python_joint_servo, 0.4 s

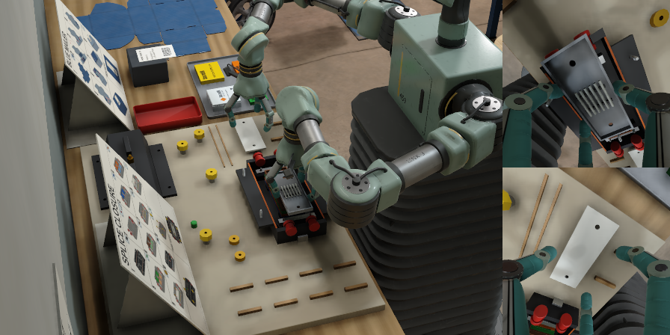R joints 101 58 -105 119 -118 98 31, 424 -285 78, 0 0 -100, -100 0 0, 90, tips 0 -53 147, 46 27 147, -46 27 146. L joints 87 25 -80 116 -132 124 48, 412 69 115, 0 1 -100, 100 0 0, 69, tips 0 48 147, 34 -21 146, -34 -22 146. Torso joints 318. Base. Camera 851 1388 1291, -19 -76 -62, -96 26 -2
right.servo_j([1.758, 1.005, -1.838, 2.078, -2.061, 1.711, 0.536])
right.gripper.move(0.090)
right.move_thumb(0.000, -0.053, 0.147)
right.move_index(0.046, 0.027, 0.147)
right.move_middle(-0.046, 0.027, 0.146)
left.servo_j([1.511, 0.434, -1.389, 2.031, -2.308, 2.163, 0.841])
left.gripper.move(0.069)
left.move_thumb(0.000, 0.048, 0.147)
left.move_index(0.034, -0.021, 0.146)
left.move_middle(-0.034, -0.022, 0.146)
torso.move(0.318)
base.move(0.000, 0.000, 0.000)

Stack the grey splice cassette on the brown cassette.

right.servo_j([1.759, 1.004, -1.837, 2.080, -2.061, 1.712, 0.538])
right.gripper.move(0.091)
right.move_middle(-0.047, 0.027, 0.146)
left.servo_j([1.497, 0.249, -1.387, 1.932, -2.349, 2.180, 0.912])
left.gripper.move(0.052)
left.move_thumb(0.000, 0.034, 0.145)
left.move_index(0.026, -0.014, 0.144)
left.move_middle(-0.026, -0.013, 0.144)
